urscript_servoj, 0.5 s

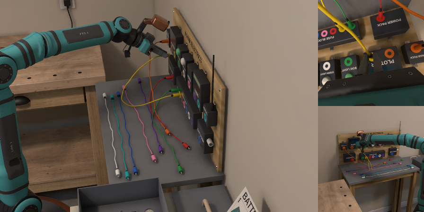R joints -47 -2 100 -45 42 59, 634 460 210, 80 17 -57, -21 98 0, 13. Camera 698 -1391 1088, -4 85 -52, 100 3 -3
servoj([-0.8208, -0.0320, 1.7491, -0.7893, 0.7274, 1.0271])
rq_move(224)

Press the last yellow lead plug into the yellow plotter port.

servoj([-0.8095, -0.0177, 1.7322, -0.7800, 0.7212, 1.0126])
rq_move(255)
